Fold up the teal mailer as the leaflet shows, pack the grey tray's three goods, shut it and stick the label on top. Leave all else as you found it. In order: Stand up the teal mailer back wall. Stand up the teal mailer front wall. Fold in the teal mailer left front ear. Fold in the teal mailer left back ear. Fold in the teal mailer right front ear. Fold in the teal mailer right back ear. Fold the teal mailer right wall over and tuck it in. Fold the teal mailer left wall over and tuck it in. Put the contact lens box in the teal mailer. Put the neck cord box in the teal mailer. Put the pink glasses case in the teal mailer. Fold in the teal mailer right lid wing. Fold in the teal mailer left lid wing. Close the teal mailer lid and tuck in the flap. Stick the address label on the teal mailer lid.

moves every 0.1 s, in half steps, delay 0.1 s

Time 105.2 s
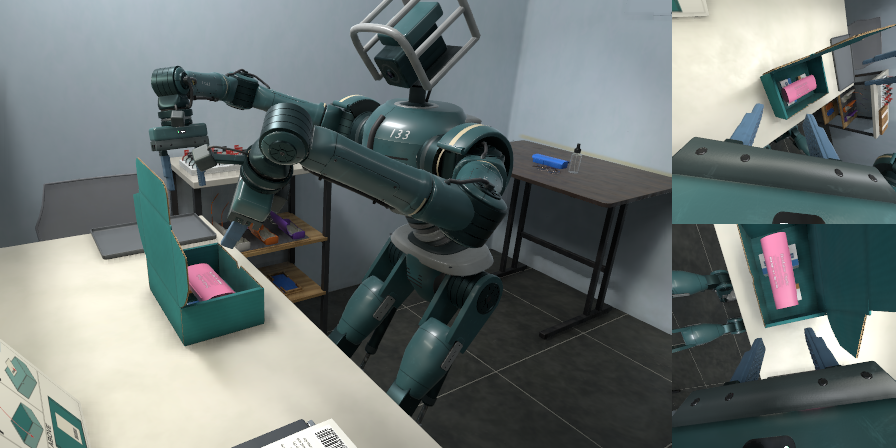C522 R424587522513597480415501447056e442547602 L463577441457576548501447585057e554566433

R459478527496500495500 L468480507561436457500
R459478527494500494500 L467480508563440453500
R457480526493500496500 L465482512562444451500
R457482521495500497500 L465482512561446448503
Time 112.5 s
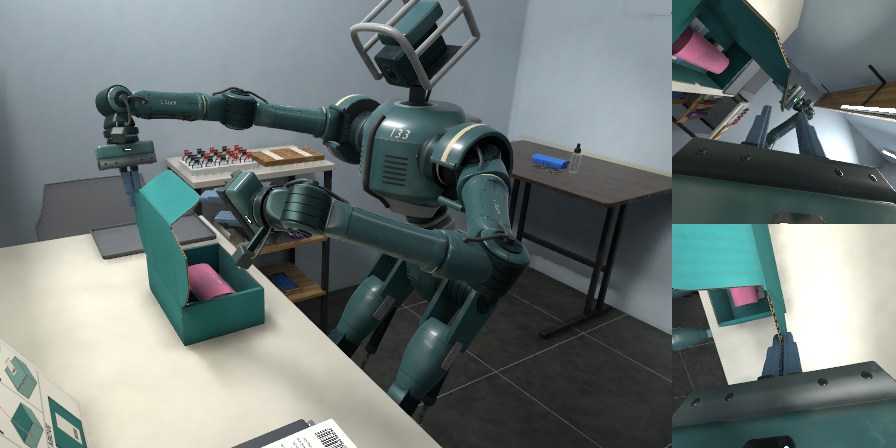C522 R399597517518595475415502448002e444556581 L454575456428528563456411490038e563583432

L500502472413542525500
L499504474416550524500
L496504475419556522503
L493506477422560521500
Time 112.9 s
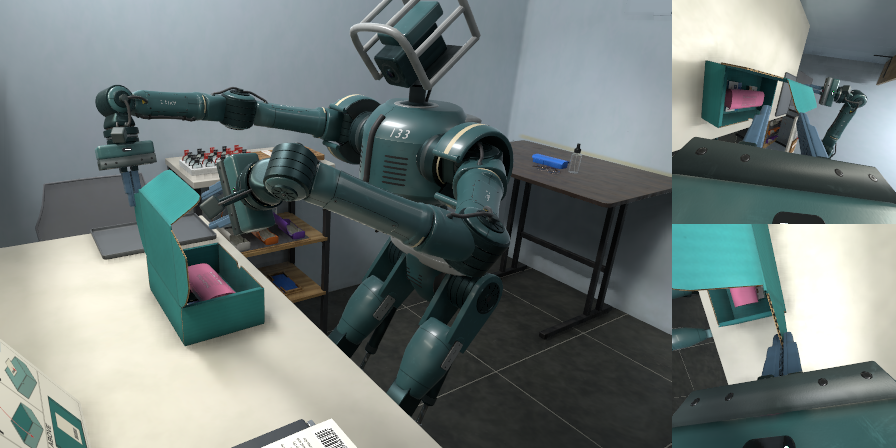C522 R399597517518595475415502448002e444556581 L454575451439552559476416549038e555576433

L489510479428566520500
L486514480431572517500
L484514484435574515503
L480516486440580511500
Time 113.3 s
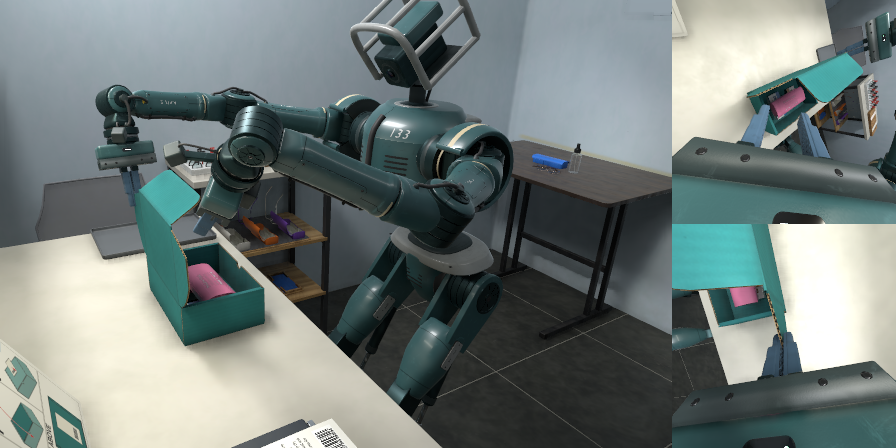C522 R399597517518595475415502448002e444556581 L452577446456575550519454587041e541567438

L478518487442582507500
R500500500 L474522489445584507500
L473526491452582506500
L478534501471554501500
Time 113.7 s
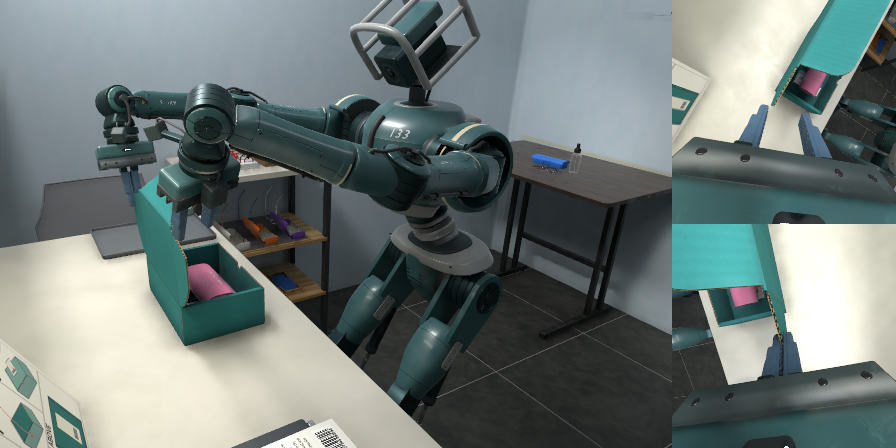C522 R399597517518595475415502448002e444556581 L448580443477591534570492571044e526557450

L485544510489522498497
L491550511499504497497
L493550512502500497500
L494548515
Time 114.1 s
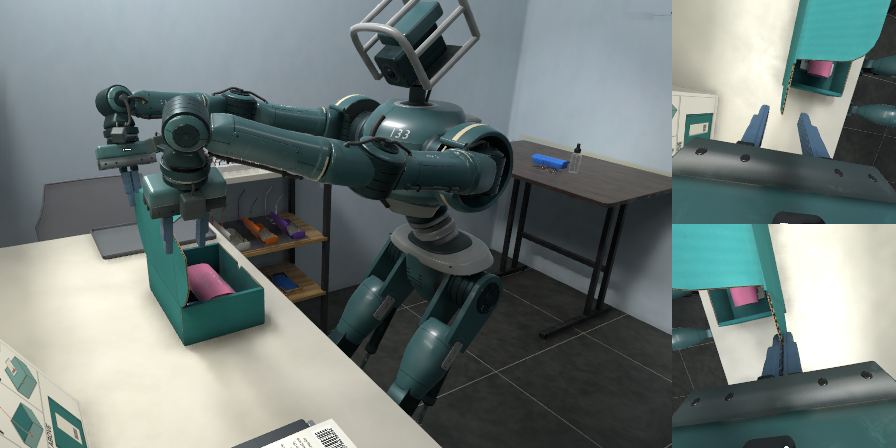C522 R399597517518595475415502448002e444556581 L444589444485595527585499552041e519557457

L494546515
L495528509
L498512503500500500460
hold
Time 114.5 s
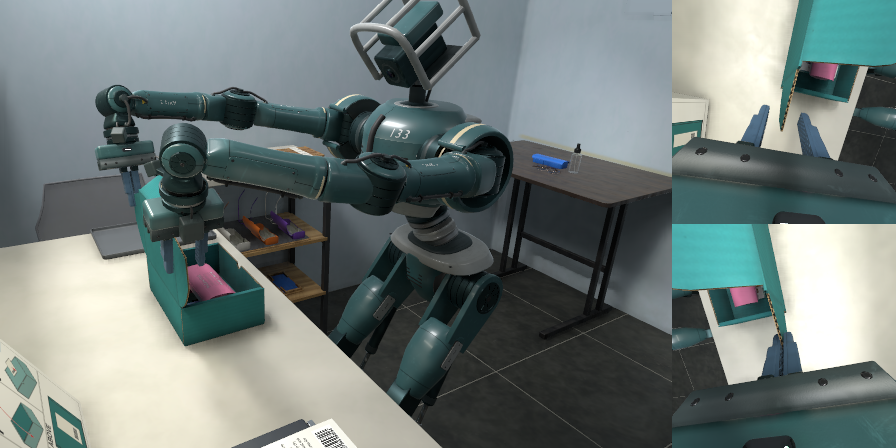C522 R399597517518595475415502448002e444556581 L443598446486595527585498552041e520563455

hold
hold
hold
hold
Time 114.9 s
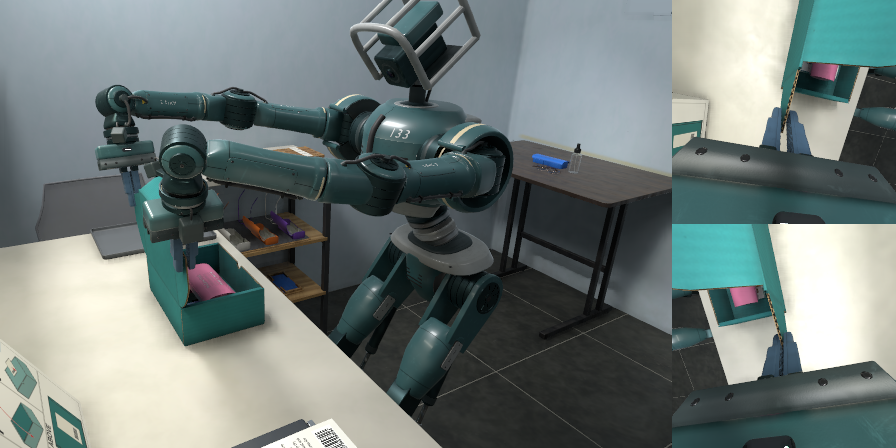C522 R399597517518595475415502448002e444556581 L443598447486595527585498552005e520563455

hold
hold
R509500505500516504500 L509498505498484503500
R518500509498532508500 L517498510496468507500
R525502513495542509500 L523498516498460508500
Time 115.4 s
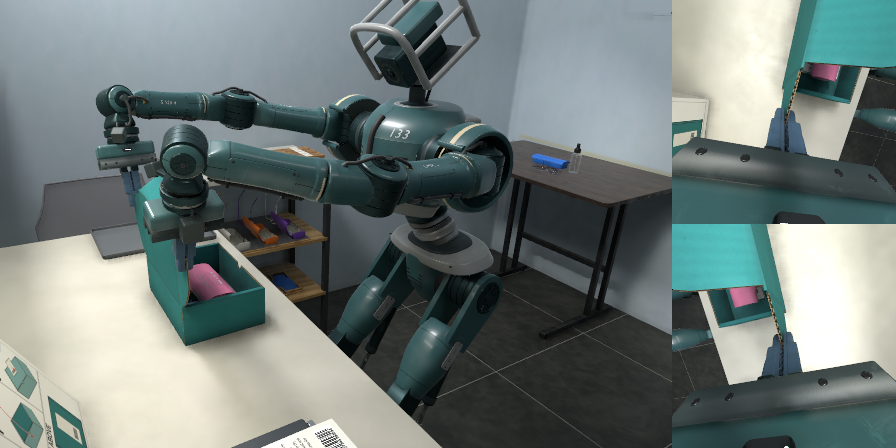C522 R399597517516595474413502451002e443556584 L443598447484595526583499556002e522564452

R528502512493548508500e493482589 L524500519497452510500
R532504512491554507500 L525502524498446511500
R536506510490556508500 L526502527499444513500
R535506507489558507500 L523504528499442513500
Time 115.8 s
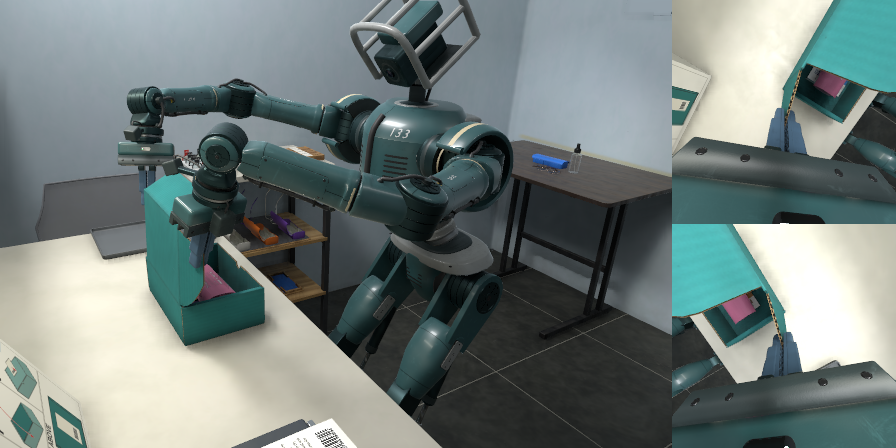C522 R406597520497594466401493488002e441552608 L449598452468594513556507583002e540569439

R535508504489558507500 L519504527501442514500
R534508502488558505500 L516508528503442514500
R532510498488556505500 L514508527505442515500
R530512497485556505500 L511508528504442516500
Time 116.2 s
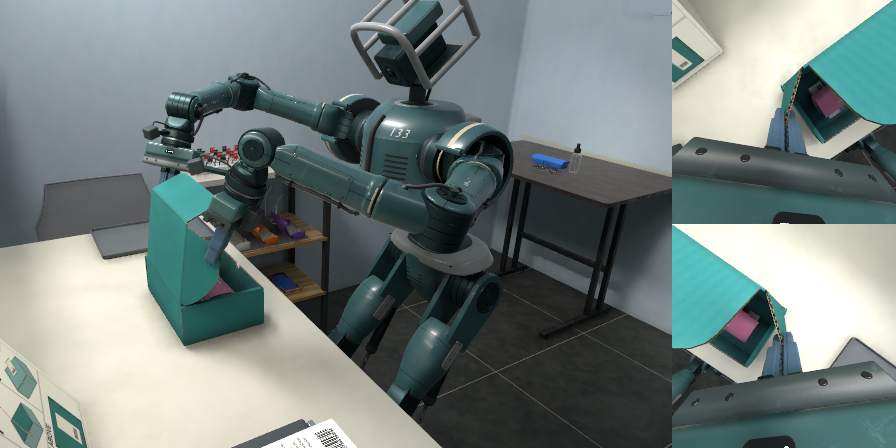C522 R413599521480590462404489525002e442550614 L452599457457590499522512597002e545571437

R528512496484558504500 L509508528504444516500
R527512493485558502500e505478484 L506508529507444516500
R527512490483558501500 L504510528509442517500
R523512488480556502500 L503510527509444520500
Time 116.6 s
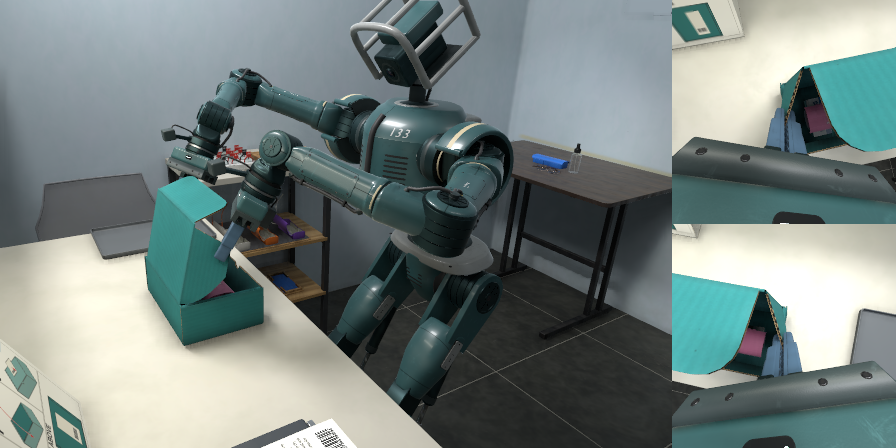C522 R420601519460584464425492566003e443545612 L454602464450584480475508596002e544573437

R522512487480556502500 L499510525509444520500
R518512490480552502500 L497510524509448520500
R515516498482534510500 L504514516501468522500
R514522508484514519500 L513518510493488524500
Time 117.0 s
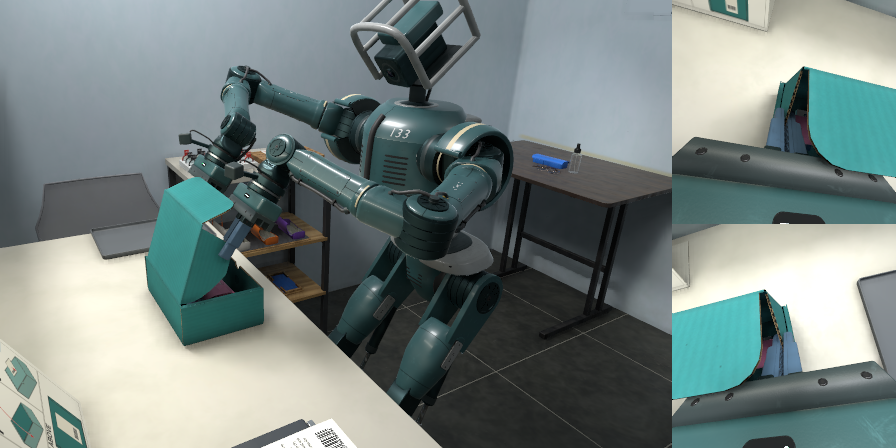C522 R424602516447579468451502587003e443545607 L454603469448579466444499583003e539575440

R512526512487506522500 L518522506487498525500
R512528512487504522500 L516524505487498525500
R509528512487504522500e494518494 L514524504487498525500
R509528512487504522500 L513524505487498525500
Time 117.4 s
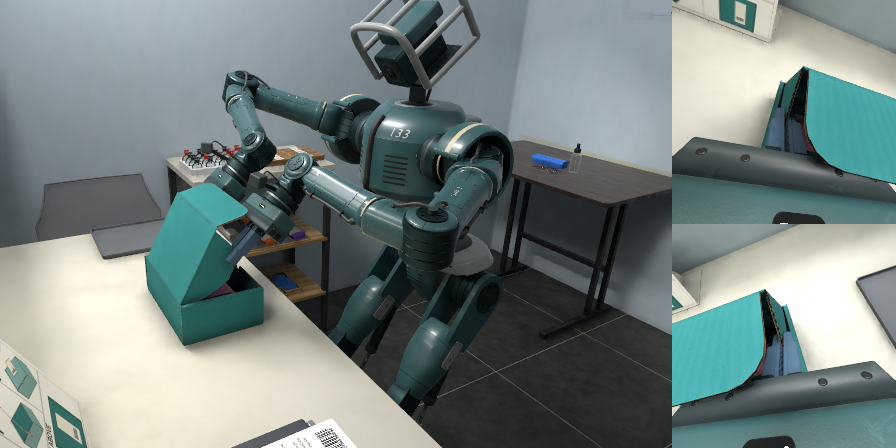C522 R427607517434565462454505589002e442548606 L456608471437565458441496581003e541580439

R507528511486504524500 L513526505487498525500e512514495
R506530510487504522500 L511526509488498523500e498476496
R503526507489504519500 L508524510490500520500e475414504
R504522505491504515500e500508469 L506522510494502518500e454370519
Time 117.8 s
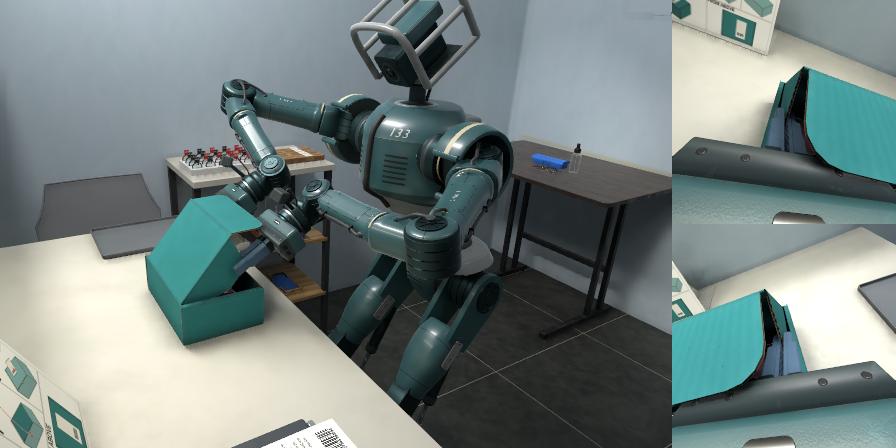C522 R430612519424548456453507588002e440554604 L458613473427549451442494581003e542581439

R502518504492504514500e510468448 L507518504494500515500e444360539
R501510503495502509500e510460455 L508510495497500510500e464406537
R496504502 Le488460516
hold
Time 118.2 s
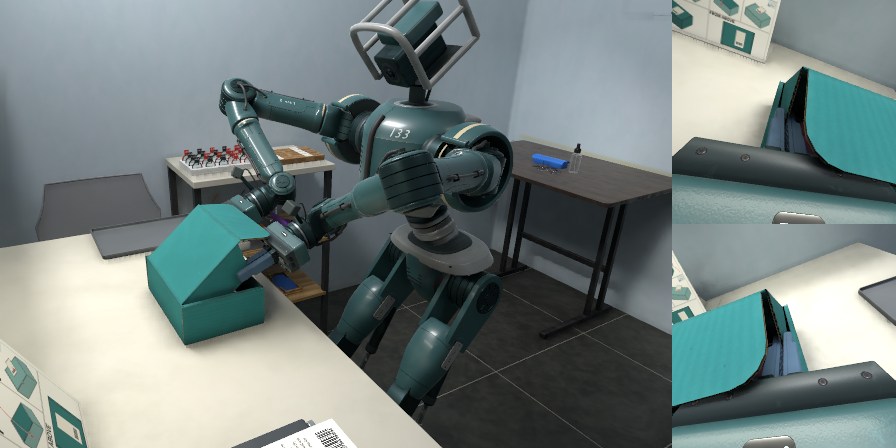C522 R431616520420537453453508588002e442551596 L459616474423538449443493582003e532557445

hold
R500500500500500500500
hold
hold
